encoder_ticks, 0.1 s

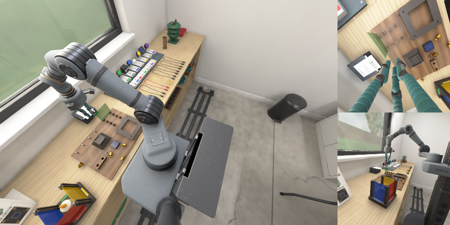R joints 47 -57 42 86 -16 61 -108, 582 -45 177, -1 0 -100, -98 -18 0, 19. Torso joints 819. Base. Camera -30 106 839, 23 -48 -85, -90 -43 0
2588,1401,2522,3029,1865,2746,822,19,819,0,0,2048

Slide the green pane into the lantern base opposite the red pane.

2599,1455,2550,2977,1850,2772,828,20,820,0,0,2048
